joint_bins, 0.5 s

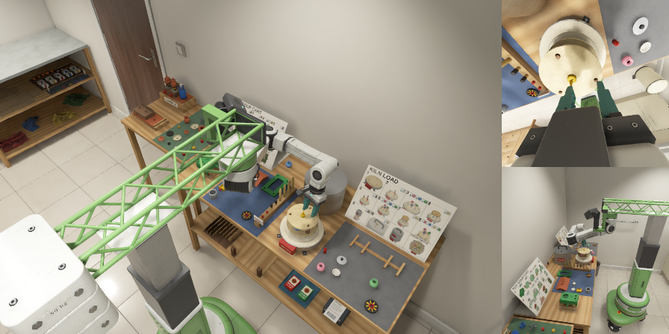R joints -30 76 98 120 -86 -92 -79, 583 -175 1017, -21 3 -98, -20 -98 2, 43. Torso joints 524. Base. Camera -303 -682 2305, 51 49 -71, 67 -74 -4

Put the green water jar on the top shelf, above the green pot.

202 124 126 78 140 138 164 140 128 128 128 128
